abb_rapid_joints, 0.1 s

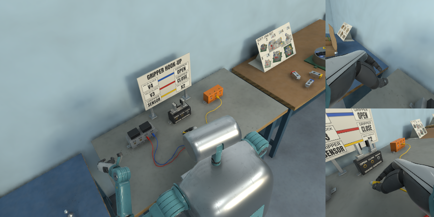R joints 10 12 -31 119 -34 -72 116, 517 -148 53, 72 38 -57, 47 -89 0, 1, tips 17 35 125, 16 58 126, 7 45 63. L joints 19 43 6 133 17 -85 102, 522 372 229, 74 -35 -57, -43 -90 0, 15, tips 15 -26 124, 15 -68 125, 6 -43 74. Torso joints 318. Base. Camera -296 355 1301, 63 -29 -72, -54 -83 -14
T_ROB_R: MoveAbsJ [10.2,11.9,-31.3,118.7,-33.9,-72.2,115.8], vmax, fine, tool0;
T_ROB_R: g_MoveTo 1.1;
T_ROB_R: Set_thumb [16.6,35.4,124.9];
T_ROB_R: Set_index [15.8,58.0,126.2];
T_ROB_R: Set_middle [6.8,45.0,62.6];
T_ROB_L: MoveAbsJ [18.5,42.7,5.5,132.6,17.2,-84.6,102.0], vmax, fine, tool0;
T_ROB_L: g_MoveTo 14.9;
T_ROB_L: Set_thumb [15.5,-25.8,124.0];
T_ROB_L: Set_index [14.9,-68.4,125.2];
T_ROB_L: Set_middle [6.2,-43.1,74.0];
Set_torso [318.2];
Set_base [0.0,0.0,0.0];

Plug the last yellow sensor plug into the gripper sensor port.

T_ROB_R: MoveAbsJ [14.2,10.6,-35.9,113.9,-40.4,-80.5,124.3], vmax, fine, tool0;
T_ROB_R: g_MoveTo 0.0;
T_ROB_R: Set_thumb [17.4,44.5,121.9];
T_ROB_R: Set_index [17.7,47.5,122.7];
T_ROB_R: Set_middle [6.7,45.0,62.5];
T_ROB_L: g_MoveTo 15.4;
T_ROB_L: Set_thumb [16.1,-26.1,124.0];
T_ROB_L: Set_index [14.7,-67.8,125.1];
T_ROB_L: Set_middle [6.6,-43.1,73.8];
